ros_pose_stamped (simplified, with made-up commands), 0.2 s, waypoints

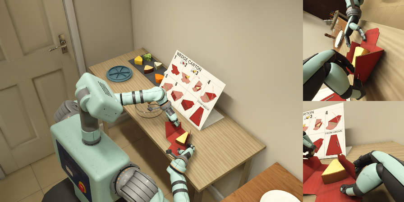R 504 -30 16, 42 75 -52, 91 -38 18, 40, tips 13 13 104, 18 66 105, 3 66 105. L 558 91 55, 26 -10 -96, 12 99 -7, 12, tips 14 -18 91, 16 -49 92, 5 -36 63. Base. Camera -286 -695 1249, 49 57 -66, 75 -66 -2
right_pose: {position: {x: 0.5041, y: -0.0301, z: 0.0162}, orientation: {x: -0.701, y: -0.518, z: -0.447, w: 0.203}}
right_gripper: {position: 0.0402}
right_thumb: {thumb_x: 0.0133, thumb_y: 0.0128, thumb_z: 0.1043}
right_index: {index_x: 0.0177, index_y: 0.0656, index_z: 0.1054}
right_middle: {middle_x: 0.0034, middle_y: 0.0658, middle_z: 0.1050}
left_pose: {position: {x: 0.5580, y: 0.0908, z: 0.0550}, orientation: {x: 0.056, y: 0.988, z: -0.045, w: 0.135}}
left_gripper: {position: 0.0116}
left_thumb: {thumb_x: 0.0143, thumb_y: -0.0185, thumb_z: 0.0907}
left_index: {index_x: 0.0156, index_y: -0.0489, index_z: 0.0918}
left_middle: {middle_x: 0.0054, middle_y: -0.0364, middle_z: 0.0625}
base: {forward: 0.0000, left: 0.0000, turn_left: 0.000}

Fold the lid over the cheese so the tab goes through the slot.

right_pose: {position: {x: 0.5044, y: -0.0295, z: 0.0120}, orientation: {x: -0.702, y: -0.519, z: -0.446, w: 0.199}}
right_gripper: {position: 0.0458}
right_thumb: {thumb_x: 0.0043, thumb_y: 0.0068, thumb_z: 0.1033}
right_index: {index_x: 0.0181, index_y: 0.0644, index_z: 0.1053}
right_middle: {middle_x: 0.0034, middle_y: 0.0655, middle_z: 0.1050}
left_pose: {position: {x: 0.5600, y: 0.0887, z: 0.0574}, orientation: {x: 0.029, y: 0.989, z: -0.047, w: 0.137}}
left_gripper: {position: 0.0093}
left_thumb: {thumb_x: 0.0142, thumb_y: -0.0192, thumb_z: 0.0901}
left_index: {index_x: 0.0156, index_y: -0.0439, index_z: 0.0918}
left_middle: {middle_x: 0.0045, middle_y: -0.0364, middle_z: 0.0621}
